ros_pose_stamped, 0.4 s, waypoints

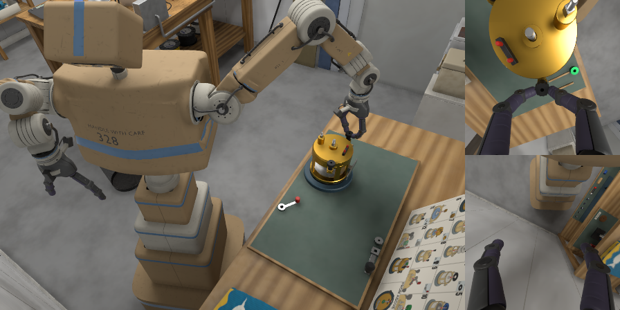R 264 -100 286, 0 0 -100, 0 100 0, 126, tips 0 -74 146, 0 74 147. L -149 657 169, 0 0 -100, -77 -64 0, 16, tips 0 16 144, 0 -16 145. Base. Camera 727 460 999, -66 -16 -74, -15 98 -8
right_pose: {position: {x: 0.2642, y: -0.1003, z: 0.2860}, orientation: {x: 0.000, y: -1.000, z: 0.001, w: 0.001}}
right_gripper: {position: 0.1261}
right_thumb: {thumb_x: 0.0000, thumb_y: -0.0744, thumb_z: 0.1461}
right_index: {index_x: 0.0000, index_y: 0.0736, index_z: 0.1467}
left_pose: {position: {x: -0.1489, y: 0.6572, z: 0.1689}, orientation: {x: -0.906, y: 0.424, z: 0.002, w: 0.001}}
left_gripper: {position: 0.0159}
left_thumb: {thumb_x: 0.0000, thumb_y: 0.0161, thumb_z: 0.1444}
left_index: {index_x: 0.0000, index_y: -0.0164, index_z: 0.1453}
base: {forward: 0.0000, left: 0.0000, turn_left: 0.000}

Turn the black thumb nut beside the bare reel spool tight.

right_pose: {position: {x: 0.2645, y: -0.1006, z: 0.2859}, orientation: {x: 0.000, y: -1.000, z: 0.000, w: 0.001}}
left_pose: {position: {x: -0.1476, y: 0.6555, z: 0.1702}, orientation: {x: -0.629, y: 0.777, z: 0.000, w: 0.001}}
left_gripper: {position: 0.0014}
left_thumb: {thumb_x: 0.0000, thumb_y: -0.0225, thumb_z: 0.1182}
left_index: {index_x: 0.0000, index_y: 0.0360, index_z: 0.1015}
base: {forward: 0.0000, left: -0.0001, turn_left: 0.000}
